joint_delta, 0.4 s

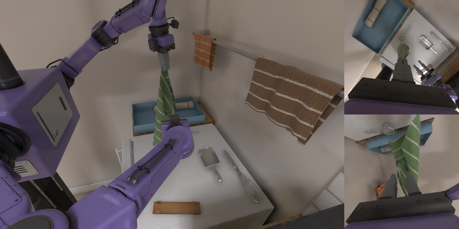R joints 98 50 71 100 -1 -39 -76, 534 -26 259, 10 94 -32, -99 10 0, 28. L joints 126 18 82 70 -19 -135 -51, 536 91 442, 12 12 -98, 47 -88 -5, 2. Torso joints 815. Base. Camera 430 -536 644, 16 81 -57, 98 -22 -2

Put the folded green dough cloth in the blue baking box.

R496495512523469551512500 L524485460489537499615498 B500500500
